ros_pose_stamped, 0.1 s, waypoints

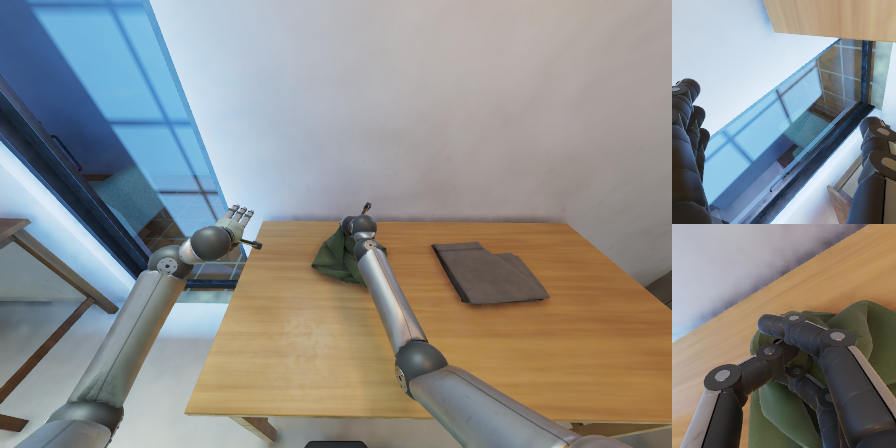R 806 -51 106, 76 12 -64, -21 -89 -41, 0, tips 0 4 140, 23 -10 140, 0 17 151, -23 -10 140. L 663 319 209, 79 22 -57, -61 38 -70, 126, tips 0 76 145, 23 -74 147, 0 -74 147, -23 -74 147. Base. Head 0 40. Camera 140 2 683, 76 0 -65, 0 -100 0
right_pose: {position: {x: 0.8057, y: -0.0509, z: 0.1056}, orientation: {x: -0.887, y: 0.184, z: -0.396, w: 0.151}}
right_gripper: {position: 0.0000}
right_thumb: {thumb_x: 0.0000, thumb_y: 0.0035, thumb_z: 0.1403}
right_index: {index_x: 0.0230, index_y: -0.0100, index_z: 0.1402}
right_middle: {middle_x: 0.0000, middle_y: 0.0173, middle_z: 0.1513}
right_ring: {ring_x: -0.0230, ring_y: -0.0103, ring_z: 0.1400}
left_pose: {position: {x: 0.6630, y: 0.3194, z: 0.2088}, orientation: {x: -0.530, y: 0.710, z: -0.167, w: 0.433}}
left_gripper: {position: 0.1261}
left_thumb: {thumb_x: 0.0000, thumb_y: 0.0758, thumb_z: 0.1449}
left_index: {index_x: 0.0230, index_y: -0.0741, index_z: 0.1465}
left_middle: {middle_x: 0.0000, middle_y: -0.0741, middle_z: 0.1465}
left_ring: {ring_x: -0.0230, ring_y: -0.0741, ring_z: 0.1465}
base: {forward: 0.0000, left: 0.0000, turn_left: 0.000}
head: {pan: 0.000, tilt: 0.699}

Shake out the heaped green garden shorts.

right_pose: {position: {x: 0.8257, y: -0.0409, z: 0.0756}, orientation: {x: -0.877, y: 0.199, z: -0.408, w: 0.159}}
right_thumb: {thumb_x: 0.0000, thumb_y: 0.0190, thumb_z: 0.1293}
right_index: {index_x: 0.0230, index_y: -0.0103, index_z: 0.1401}
right_middle: {middle_x: 0.0000, middle_y: -0.0127, middle_z: 0.1388}
right_ring: {ring_x: -0.0230, ring_y: -0.0107, ring_z: 0.1396}
left_pose: {position: {x: 0.6628, y: 0.3190, z: 0.2091}, orientation: {x: -0.537, y: 0.707, z: -0.168, w: 0.430}}
base: {forward: 0.0002, left: 0.0000, turn_left: 0.000}
head: {pan: 0.000, tilt: 0.704}
